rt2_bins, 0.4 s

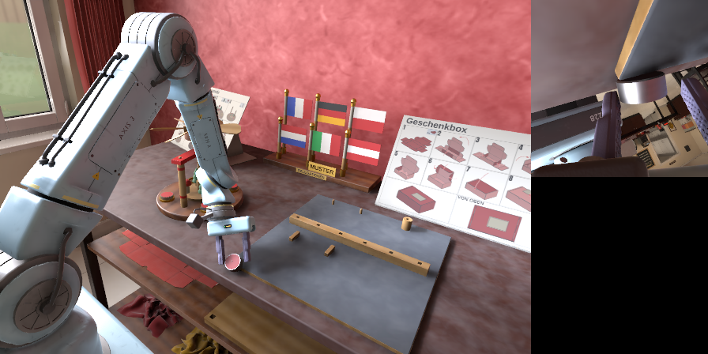R 416 -19 25, -38 -46 -80, 44 -85 28, 50. Base. Camera -8 -452 500, 73 55 -41, 61 -79 3

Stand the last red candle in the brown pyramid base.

0 128 128 128 128 128 128 128 128 128 128
